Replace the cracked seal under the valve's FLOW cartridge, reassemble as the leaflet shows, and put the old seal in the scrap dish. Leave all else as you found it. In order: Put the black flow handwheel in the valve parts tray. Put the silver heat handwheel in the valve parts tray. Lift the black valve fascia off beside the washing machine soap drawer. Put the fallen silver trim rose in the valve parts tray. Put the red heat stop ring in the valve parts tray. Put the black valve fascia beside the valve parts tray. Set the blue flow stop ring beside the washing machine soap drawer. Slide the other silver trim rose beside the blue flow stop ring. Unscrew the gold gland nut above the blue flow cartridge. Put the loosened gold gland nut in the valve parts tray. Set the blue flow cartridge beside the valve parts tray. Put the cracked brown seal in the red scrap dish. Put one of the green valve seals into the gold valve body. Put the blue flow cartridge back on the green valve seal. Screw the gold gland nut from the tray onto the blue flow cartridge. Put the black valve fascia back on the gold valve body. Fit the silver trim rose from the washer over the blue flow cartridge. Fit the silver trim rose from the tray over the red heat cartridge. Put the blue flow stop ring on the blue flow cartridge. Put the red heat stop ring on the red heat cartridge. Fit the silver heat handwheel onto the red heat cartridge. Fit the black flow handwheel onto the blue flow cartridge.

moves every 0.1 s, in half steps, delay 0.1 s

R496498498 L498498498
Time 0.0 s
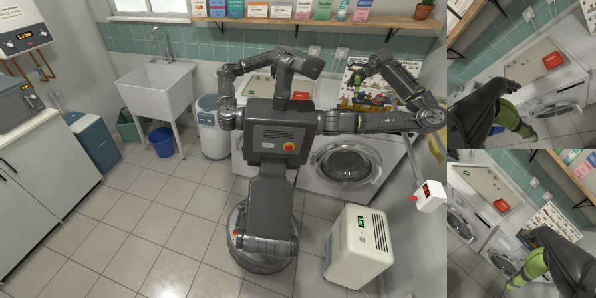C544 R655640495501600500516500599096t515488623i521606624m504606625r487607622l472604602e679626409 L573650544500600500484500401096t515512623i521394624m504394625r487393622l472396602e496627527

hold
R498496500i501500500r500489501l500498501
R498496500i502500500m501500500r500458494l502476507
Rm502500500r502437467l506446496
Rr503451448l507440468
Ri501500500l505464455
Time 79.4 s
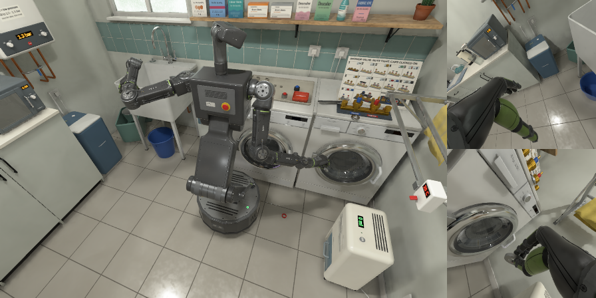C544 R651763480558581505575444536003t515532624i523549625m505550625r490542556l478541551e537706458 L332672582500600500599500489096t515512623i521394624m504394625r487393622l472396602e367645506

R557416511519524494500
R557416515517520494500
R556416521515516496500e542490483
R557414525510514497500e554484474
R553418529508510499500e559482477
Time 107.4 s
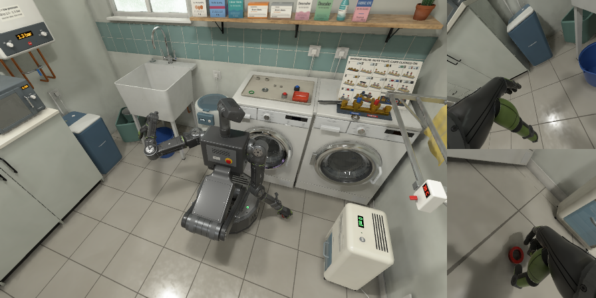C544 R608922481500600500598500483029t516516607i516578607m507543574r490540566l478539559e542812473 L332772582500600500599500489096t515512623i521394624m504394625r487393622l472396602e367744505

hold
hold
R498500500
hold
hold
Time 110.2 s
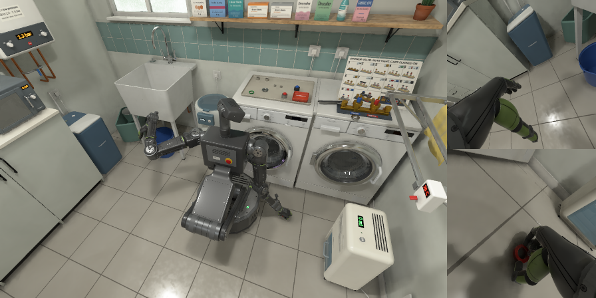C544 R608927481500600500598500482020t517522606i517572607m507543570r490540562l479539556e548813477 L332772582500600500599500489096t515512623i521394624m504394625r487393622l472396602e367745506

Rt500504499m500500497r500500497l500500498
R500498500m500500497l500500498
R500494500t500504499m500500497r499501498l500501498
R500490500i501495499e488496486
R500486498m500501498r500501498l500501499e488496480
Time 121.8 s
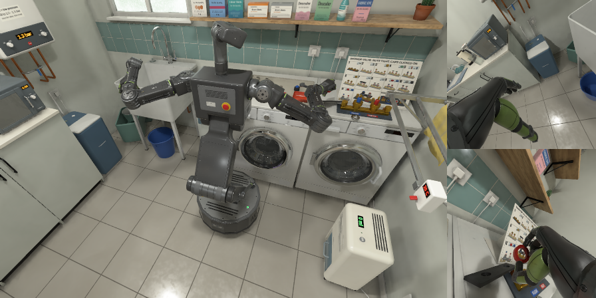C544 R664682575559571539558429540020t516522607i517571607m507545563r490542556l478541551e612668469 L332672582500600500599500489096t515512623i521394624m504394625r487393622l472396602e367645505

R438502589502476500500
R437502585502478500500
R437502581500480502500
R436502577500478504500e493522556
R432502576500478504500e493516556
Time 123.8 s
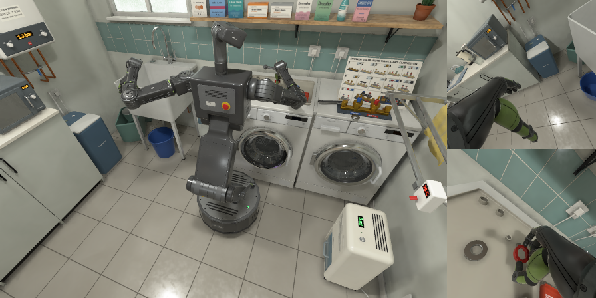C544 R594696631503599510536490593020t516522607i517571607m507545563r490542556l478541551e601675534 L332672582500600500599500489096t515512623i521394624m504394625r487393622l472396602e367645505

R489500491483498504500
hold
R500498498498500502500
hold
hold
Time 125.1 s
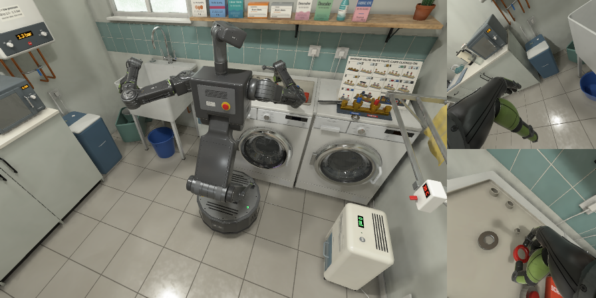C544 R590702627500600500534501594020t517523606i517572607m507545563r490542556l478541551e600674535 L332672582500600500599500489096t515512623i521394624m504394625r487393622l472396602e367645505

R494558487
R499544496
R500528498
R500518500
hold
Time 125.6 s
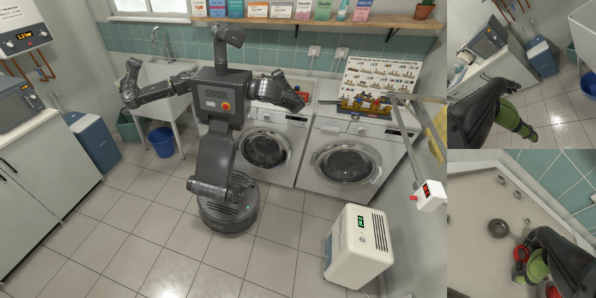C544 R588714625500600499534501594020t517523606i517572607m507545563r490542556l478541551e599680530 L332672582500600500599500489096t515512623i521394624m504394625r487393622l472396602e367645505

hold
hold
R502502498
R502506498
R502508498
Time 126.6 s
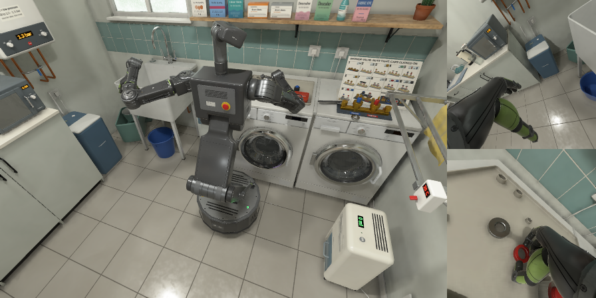C544 R588715625500600499534501594020t517523606i517572607m507545563r490542556l478541551e599681530 L332672582500600500599500489096t515512623i521394624m504394625r487393622l472396602e367645505

hold
R502498498t500502500i500497499
Rt500501500i500499500
R502496498t500498500i500502500
Rt499496500i499504500
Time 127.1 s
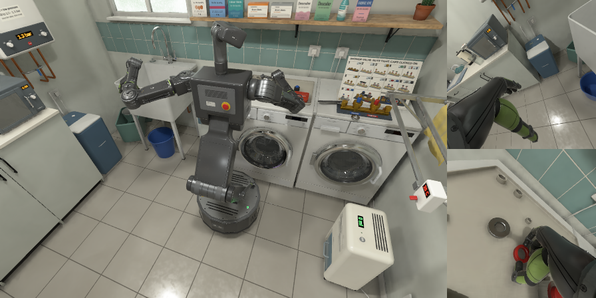C544 R588715625500600499534501594021t517522606i517572607m507545563r490542556l478541551e599681530 L332672582500600500599500489096t515512623i521394624m504394625r487393622l472396602e367645505

R502496500t498494501i500505500m500499502r500499502l500499501
R502494500t499495500i499504500m500499506r500499504l500499503
R500480500i500502500
R502464498m500500506r500499506l501499505
R502446498m500500505
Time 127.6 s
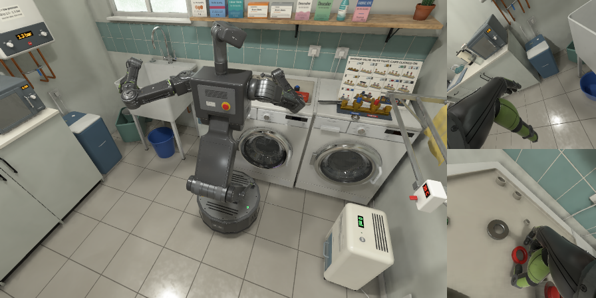C544 R588712625500600499534501594029t516516607i516578607m507543569r490541560l478540554e599680531 L332672582500600500599500489096t515512623i521394624m504394625r487393622l472396602e367645505

R502434498m500500504r500499505l500500503
R502442498m500500503r500500502l500500502
R502458498r500500502
R502476500
Rl501500501
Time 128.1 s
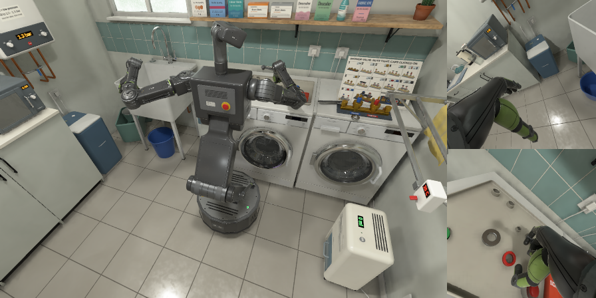C544 R588698625500600500534500594029t516516607i516578607m507543574r490540566l478540558e601675534 L332672582500600500599500489096t515512623i521394624m504394625r487393622l472396602e367645505

hold
hold
R502478498
R507456495502500500500
R524442483506498501500
R544444469512494500500
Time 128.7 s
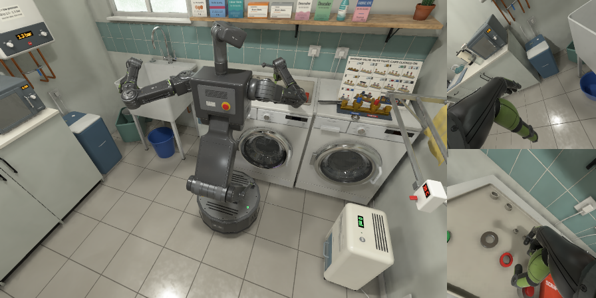C544 R589693625500600500534500594029t516516607i516578607m507543574r490540566l479540559e602673535 L332672582500600500599500489096t515512623i521394624m504394625r487393622l472396602e367645505

R564464456518492500500
R577490445522490501500
R582502442524488501500e545496385
R582504444524488501500
R580502443524490503500
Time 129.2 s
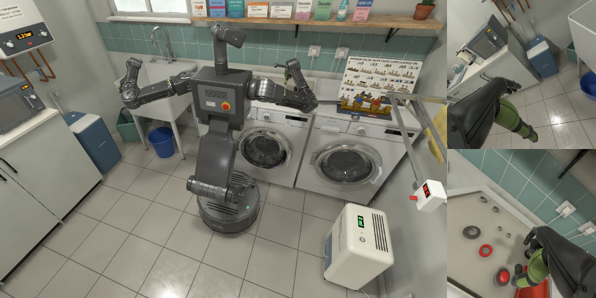C544 R606685613499598518526483595029t516516607i516578607m507543574r490540566l479540559e613671513 L332672582500600500599500489096t515512623i521394624m504394625r487393622l472396602e367645505

R580504443524490503500
R582504444524490501500
R582504444524488501500
R582504442524488501500
R582504444524490501500e496478437
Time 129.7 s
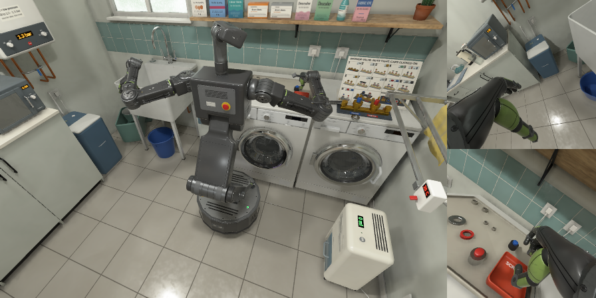C544 R627685598496592539516462591029t516516607i516578607m507543574r490540566l479540559e618662484 L332672582500600500599500489096t515512623i521394624m504394625r487393622l472396602e367645505

R583502448524490501500e481526459
R583502448524490501500e470566484
R581504448524490501500e467576504
R579506447524488501500e475564523
R575504451524488499500e487542537
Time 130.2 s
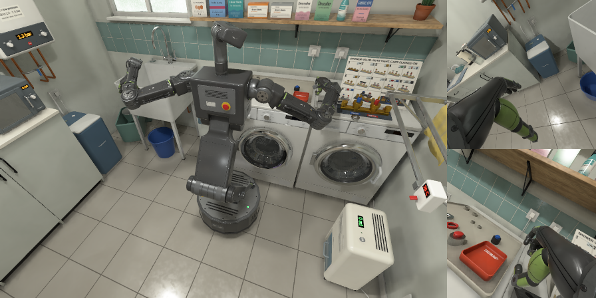C544 R650685584491580559509441581029t516516607i516578607m507543574r490540566l479540559e613670475 L332672582500600500599500489096t515512623i521394624m504394625r487393622l472396602e367645505

R570504454522488499500
R555504467516490500500
R537502480512492500500
R517502492
hold
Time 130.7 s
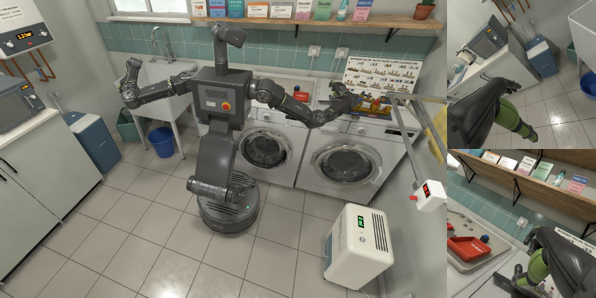C544 R667685572486568572502427568029t516516607i516578607m507543574r490540566l479540559e612675485 L332672582500600500599500489096t515512623i521394624m504394625r487393622l472396602e367645505

hold
hold
hold
hold
hold
R498498504
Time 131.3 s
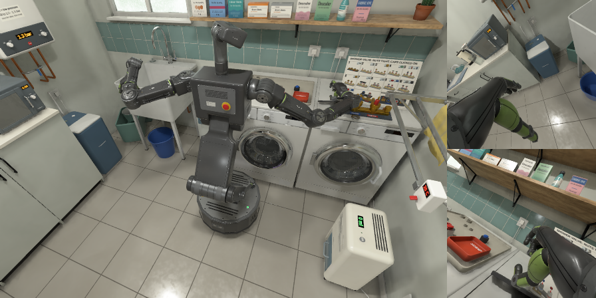C544 R668685572486568572501427568029t516516607i516578607m507543574r490540566l479540559e613675486 L332672582500600500599500489096t515512623i521394624m504394625r487393622l472396602e367645505

hold
R500500502
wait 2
Rt500499501i500501502
Rt502496508i500507510m499501511
Rt503487515i502517516m498515535
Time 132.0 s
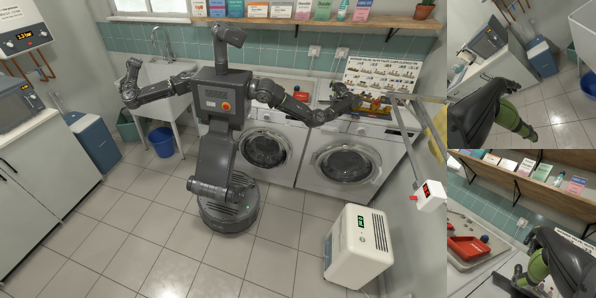C544 R667685572486568572501427568030t516515608i516579609m507543575r490540566l479540559e613675486 L332672582500600500599500489096t515512623i521394624m504394625r487393622l472396602e367645505

Rt498478514i504523513m499537546
Rt499478507i507518505m501557535
Rt499487502m502545515
Rt499495500m501527502
Rt499498500i501501500
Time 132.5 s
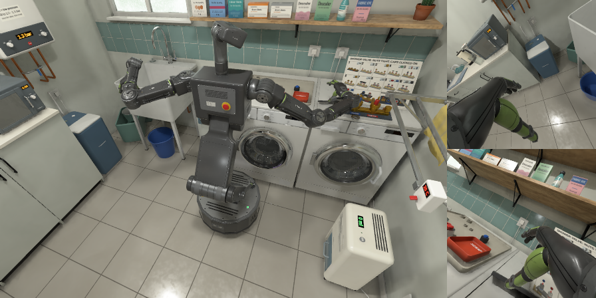C544 R667685572486568572501427568096t516489623i523605624m506600626r490540566l479540559e613675486 L332672582500600500599500489096t515512623i521394624m504394625r487393622l472396602e367645505

hold
R498508502t500511501i500484501m500489499
R496524501t500516501i500485501
R494536503t500514501i500488500m500489500
R494542503t500511500i501489500m500488500
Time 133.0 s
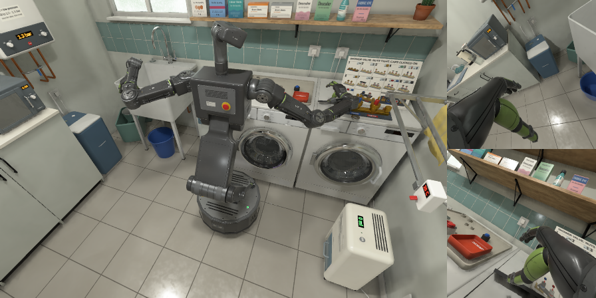C544 R667688572486568572501427568077t515501625i523591625m506596625r490540566l479540559e612676486 L332672582500600500599500489096t515512623i521394624m504394625r487393622l472396602e367645505

R492544503t500513500i500488500m500488500
R491542505t500513500i500488500m500488500
R495540509t500511500i500488500m500488500
R498536518t500509500i500488500m500488500
R499528522t500509500i500490500m500488500
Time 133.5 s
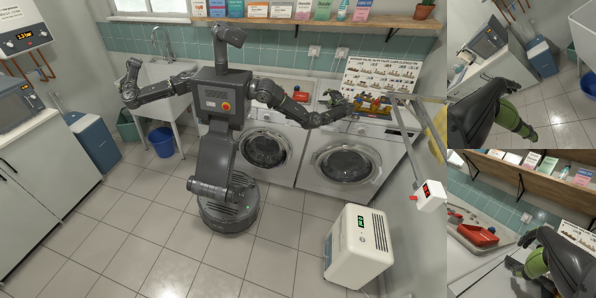C544 R665700574486568572501427568041t515519625i524573626m506576625r490540566l479540559e609681489 L332672582500600500599500489096t515512623i521394624m504394625r487393622l472396602e367645505

R501520522t500509500m500493500
R503516523500498500500t500504500i500497500m500495500
R503514523i500498500m500499500
R502510516t500508498i500495499m500495499r500500498l500500499
R501504508t500505499i500498500m500498500r500500499l500499500
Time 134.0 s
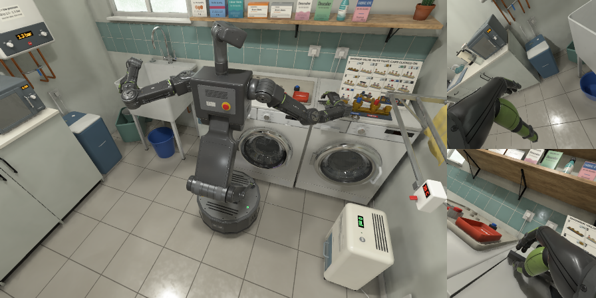C544 R666706579485567572501427568023t515528625i524564625m506566625r490540566l479540559e610680498 L332672582500600500599500489096t515512623i521394624m504394625r487393622l472396602e367645505

Rt499500500i500502500r500500501
Rt500497501r500500501l500500501
Ri500502500
hold
Rt500506500i500495500m500495500
R500502500
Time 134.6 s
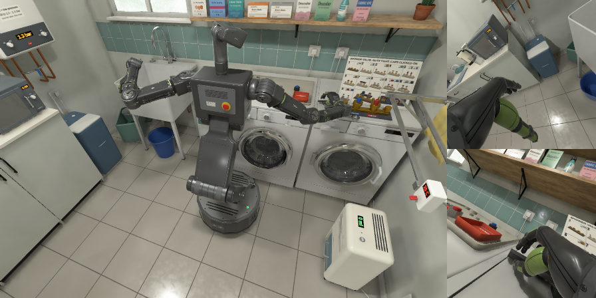C544 R666706580485567572501427568020t515529625i524565625m506564625r490540566l479539560e610680499 L332672582500600500599500489096t515512623i521394624m504394625r487393622l472396602e367645505

Rt500506500i500495500m500495500
Rt500506500i500495500m500495500
R500498502t500506500i500495500m500495500
Rt500501500i500495500m500495500
Rt500500499i500500499m500495500
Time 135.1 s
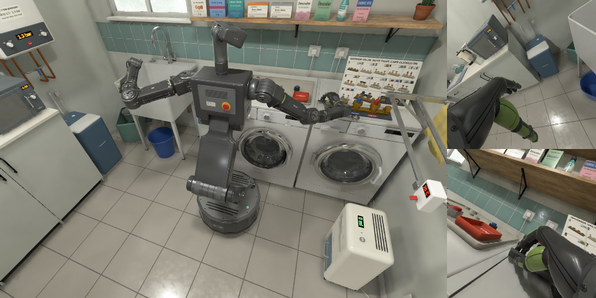C544 R666706580485568572501427568005t515536625i524558626m506556626r490540566l479539560e610680499 L332672582500600500599500489096t515512623i521394624m504394625r487393622l472396602e367645505

Rt501511497i499496499m500498499
Rt502523492i498492497m500494496r500500497l500500498
R500496500t503531487i497487495m499490493l501500497
R500490500t503530486i497484493m499487492r500500497
R500480500r500500497l501501497
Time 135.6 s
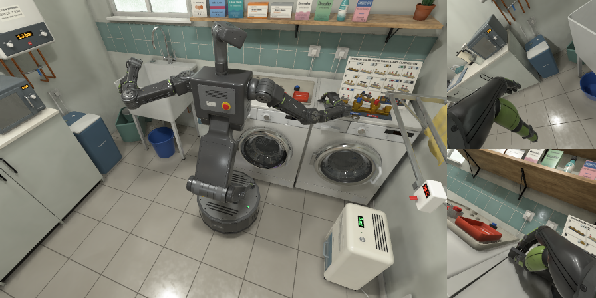C544 R665705580485568572501427568002t516539625i524557626m507555625r490540563l479539557e610680498 L332672582500600500599500489096t515512623i521394624m504394625r487393622l472396602e367645505

R498466502r500500497e503496476
R496456503t502529487i496485494r500500497l500500498
R492450501m497486492r500500497l500500498
R492444503
R492450503r500501497l500501498
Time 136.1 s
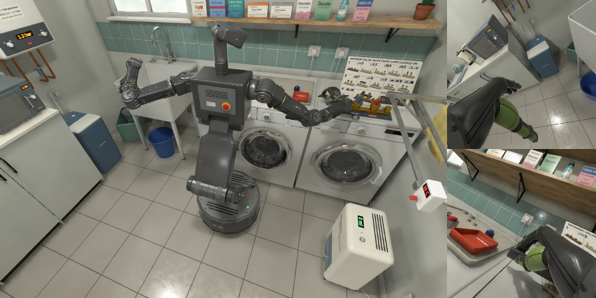C544 R664694580485568572501427568002t516539625i524557626m508555625r490540559l479540553e611679492 L332672582500600500599500489096t515512623i521394624m504394625r487393622l472396602e367645505

R494462503
R498478502
Rr500501499l500501499
hold
hold
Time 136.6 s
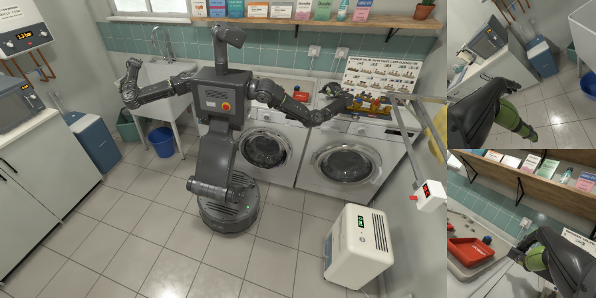C544 R663688581485568572501427568002t516539625i524557626m508555625r490541557l478541552e611678490 L332672582500600500599500489096t515512623i521394624m504394625r487393622l472396602e367645505

R500494502492502501500r499501499
R498486504484502502500
R498480504475504503500
R498474504467504504500
R496472503465506506500e528438483
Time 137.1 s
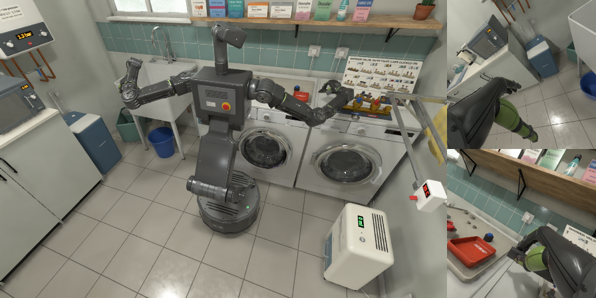C544 R662686581485577562504438578002t516539625i524557626m508555625r490542556l478542551e613674488 L332672582500600500599500489096t515512623i521394624m504394625r487393622l472396602e367645505

R495472505465508508500
R497474506465508508500
R498476504465510506500
R498478504465514506500t502528487i497486494m497485491r500501500
R498482502469518508500
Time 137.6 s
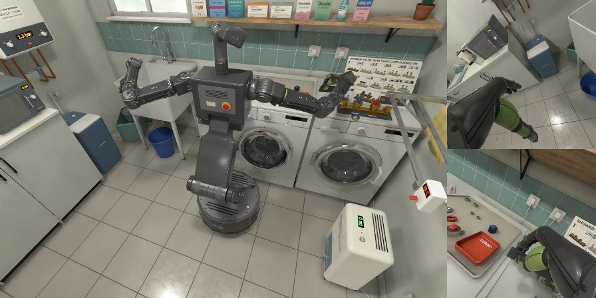C544 R661680581482592535515468593002t516539625i523557626m509555625r489542556l478542551e620659487 L332672582500600500599500489096t515512623i521394624m504394625r487393622l472396602e367644505

R498488500473524509500
R498492498479528507500
R499496496483532506500m495484490
R500496496487534506500
R500496496489536507500
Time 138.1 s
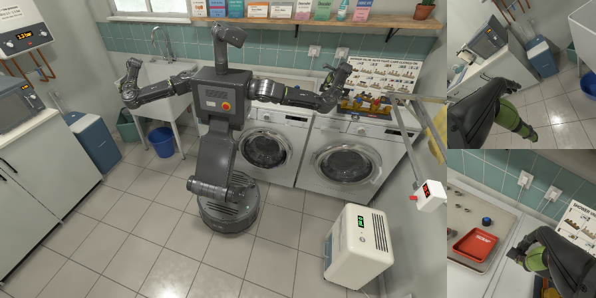C544 R661678579481596519544491589002t516539625i523556625m509555625r490543556l478542551e622652487 L332672582500600500599500489096t515512623i521394624m504394625r487393622l472396602e367644505

R500498496491536505500
R500498496494536503500
R499498496493536505500
R499498496495536505500
R500498496498538504500
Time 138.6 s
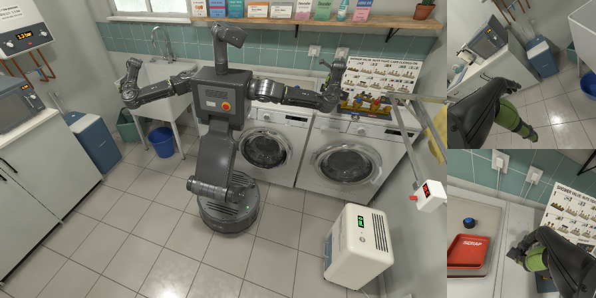C544 R661678578482597519569499572002t516539625i523556625m509556625r490543556l478542551e622650485 L332672582500600500599500489096t515512623i521394624m504394625r487393622l472396602e367644505

R500498496498538502500
R502500496498536500500
R505502495498538500500
R507504495500538500500
R507506495500538500500i499487495m496483490
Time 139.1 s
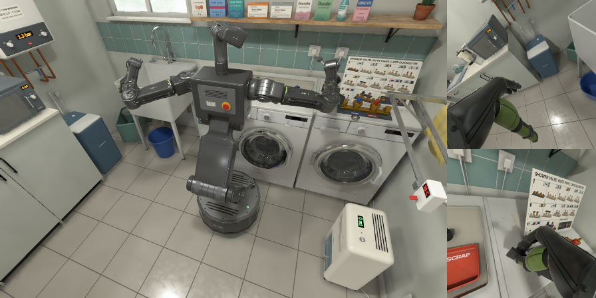C544 R662678576489597523590500543002t516539625i523556625m509556625r490543556l478542551e622649484 L332672582500600500599500489096t515512623i521394624m504394625r487393622l472396602e367644505

R509510495498538500500
R511512495498536500500
R511514495500536500500t503528487i497489495
R511514495500538500500
R513514494498538500500
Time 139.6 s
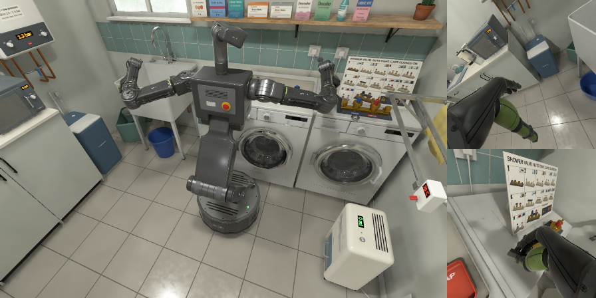C544 R665682575498597526600500508000t515540624i524556625m507554625r490543556l478542551e622652488 L332672582500600500599500489096t515512623i521394624m504394625r487393622l472396602e367644505

R511516495498536500500t505527488i498488496m498485491
R508518497498536500500
R511518495498538500500
R509518495498538500500t503527488i496489496m495484490e496512532
R508520497500536500500
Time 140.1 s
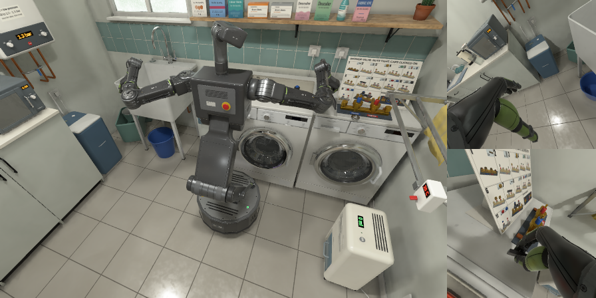C544 R668687573506597525596501473000t516540624i526556625m509554625r490543556l478542551e620658496 L332672582500600500599500489096t515512623i521394624m504394625r487393622l472396602e367644505

R508522497500536498500
R506524497498536498500
R506524497498532500500i497488495
R506522499498524500500
R504516499500518500500
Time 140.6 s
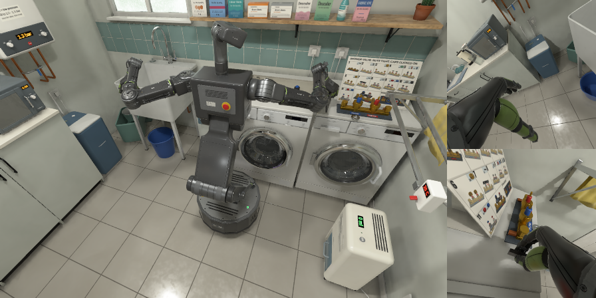C544 R671694572515597521581500442000t516540624i524556625m508553625r490543556l478542551e618662506 L332672582500600500599500489096t515512623i521394624m504394625r487393622l472396602e367645505

R500508498
hold
R500498498498500500500
hold
R500500500500500502500
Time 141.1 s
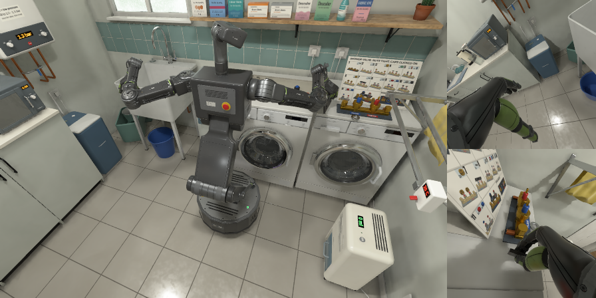C544 R671696571516597520579499438000t516540624i524556625m508553624r490543556l478542551e618663507 L332672582500600500599500489096t515512623i521394624m504394625r487393622l472396602e367645505

R500502500503502506500
R500504500507502511500
R498504500510502513500
R498504498510502513500
R498506498510502515500
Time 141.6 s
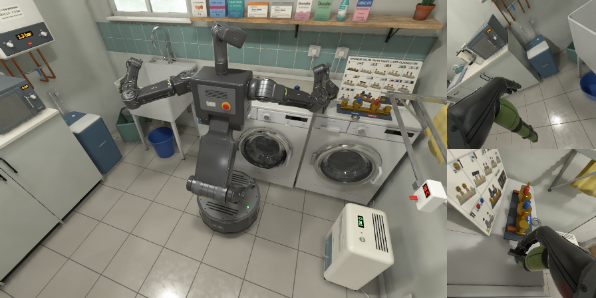C544 R670697572509596526577510437000t516540624i524556625m508553624r490543556l478542551e618663507 L332672582500600500599500489096t515512623i521394624m504394625r487393622l472396602e367645505

R498506498510502515500
R498504500510502513500
R498504500509502509500
R498500500505502505500
hold
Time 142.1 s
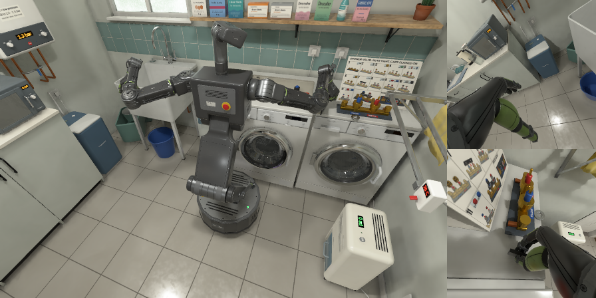C544 R669698572499594535574524437000t516540624i524556625m508553624r490543556l478542551e618664505 L332672582500600500599500489096t515512623i521394624m504394625r487393622l472396602e367645505

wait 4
R500500498
hold
hold
hold
R500500500
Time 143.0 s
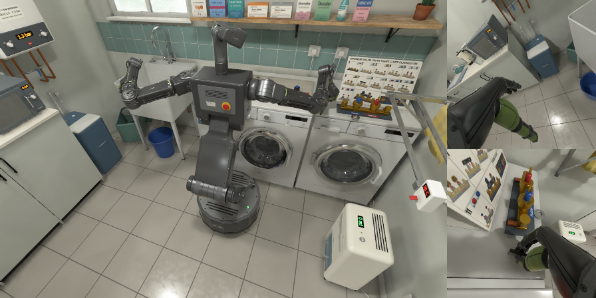C544 R669698571499594535574525437000t516540624i524556625m508553624r490543556l478542551e618664504 L332672582500600500599500489096t515512623i521394624m504394625r487393622l472396602e367645505

R500504500
R500508500
R500508500
R500506500
R500506500
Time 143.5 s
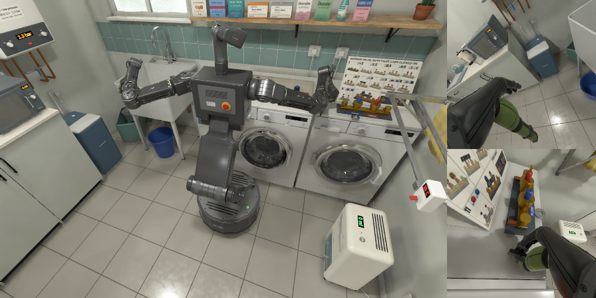C544 R669700571499594535574524437000t516540624i524556625m508553624r490543556l478542551e618664504 L332672582500600500599500489096t515512623i521394624m504394625r487393622l472396602e367645505

R500508500
R500508500498500502500
R500506500t505527488i498488495m497485491
hold
R500500500500500500500m498488492
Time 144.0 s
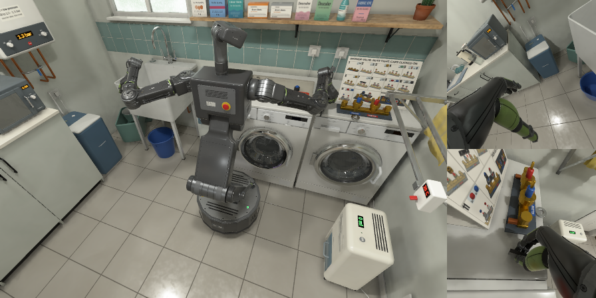C544 R669702571498594534574524437000t515541624i524557625m505552624r490543556l478542551e617665504 L332672582500600500599500489096t515512623i521394624m504394625r487393622l472396602e367645505

Ri497487495m501494497
Rm502497499
R500500498502500500500
R500500496504500499500t504524489m501492495
R499500496506500499500e504494480
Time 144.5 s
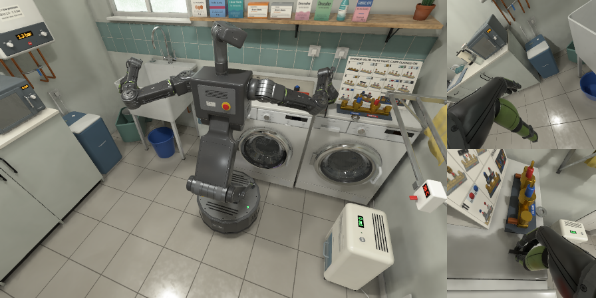C544 R669703571498593536574525438000t516542624i526557626m505553625r490543556l478542551e617665503 L332672582500600500599500489096t515512623i521394624m504394625r487393622l472396602e367645505

R499500496508500499500m500490494
R499500494508500499500
R499500496508500499500
R500502498506500499500
R500502498
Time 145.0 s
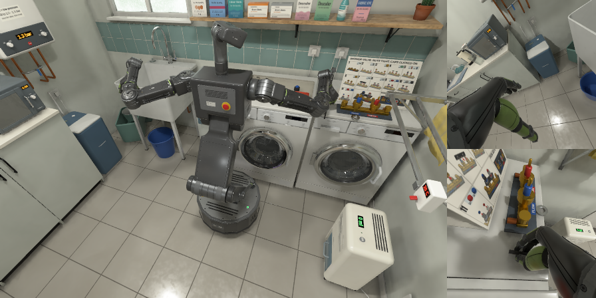C544 R669703570500590543575528440000t515542624i526557626m505552624r490543556l478542551e618665498 L332672582500600500599500489096t515512623i521394624m504394625r487393622l472396602e367645505

Ri495486494
hold
hold
R500500502502500500500t502512496i499492498m500496498
Rt501500500i501500500m500499500
Rt500498500i501502500m500502500
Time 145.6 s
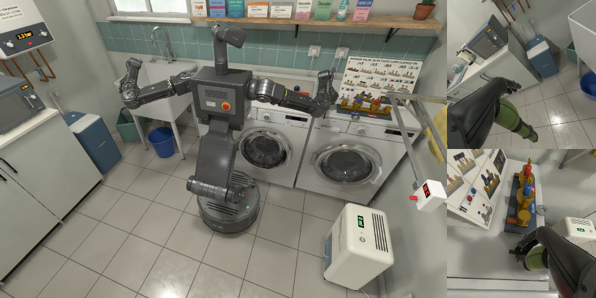C544 R669703570500590544575529440000t515542624i525558626m505552624r490543556l478542551e618665496 L332672582500600500599500489096t515512623i521394624m504394625r487393622l472396602e367645505

Rt500496500i500504500m500504500
Rt500493500i500506500m500507500r500499502l500499501
Rt500493500i499504500m501508501r500500504l500500503
Ri499500500m501505501r500499504l500499504
Rt500498500i499498500
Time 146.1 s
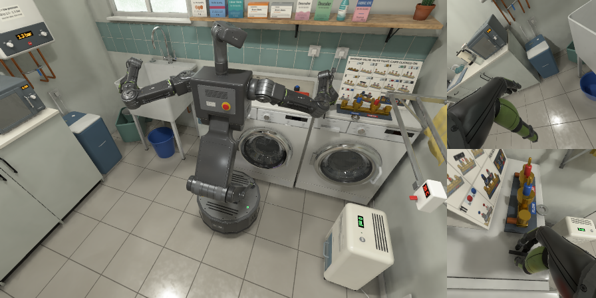C544 R669703570500590544575529440012t515534624i525564626m505559625r490542558l478541552e618665496 L332672582500600500599500489096t515512623i521394624m504394625r487393622l472396602e367645505

Ri499498500r501497505l501497505
Rr500498506l501498505
Rr500498506l501499505
Rr500500503
Rr500501500l500501500
